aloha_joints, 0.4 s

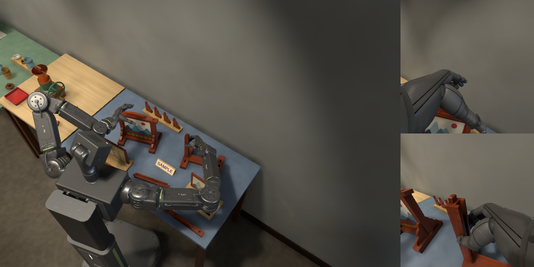R joints 82 76 -93 101 -56 31 -165, 531 -263 970, -5 73 -68, 100 5 -1, 20, tips 14 22 105, 20 55 105, 5 55 105, -8 36 47, -18 35 43. L joints 137 34 -107 142 -137 77 -12, 440 2 1208, 56 -68 -47, -83 -50 -26, 81, tips 13 10 103, 18 -89 104, 3 -89 105, -11 -90 102, -24 -88 86. Torso joints 692. Base. Camera -470 -631 2523, 57 17 -81, 34 -94 4
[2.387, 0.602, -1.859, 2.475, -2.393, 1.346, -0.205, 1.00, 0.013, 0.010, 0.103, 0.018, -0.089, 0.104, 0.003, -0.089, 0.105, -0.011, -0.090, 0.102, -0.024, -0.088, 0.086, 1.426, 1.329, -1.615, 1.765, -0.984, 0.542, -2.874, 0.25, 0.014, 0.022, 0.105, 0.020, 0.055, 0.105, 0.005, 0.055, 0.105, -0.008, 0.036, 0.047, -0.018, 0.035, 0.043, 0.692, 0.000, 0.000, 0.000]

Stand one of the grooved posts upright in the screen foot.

[2.385, 0.601, -1.860, 2.471, -2.394, 1.344, -0.207, 1.00, 0.013, 0.010, 0.103, 0.018, -0.089, 0.104, 0.003, -0.089, 0.105, -0.011, -0.090, 0.102, -0.024, -0.088, 0.086, 1.393, 1.319, -1.616, 1.747, -0.963, 0.524, -2.912, 0.06, 0.017, 0.064, 0.082, 0.017, 0.033, 0.096, 0.004, 0.034, 0.095, -0.008, 0.036, 0.047, -0.018, 0.034, 0.043, 0.691, 0.000, 0.000, 0.000]
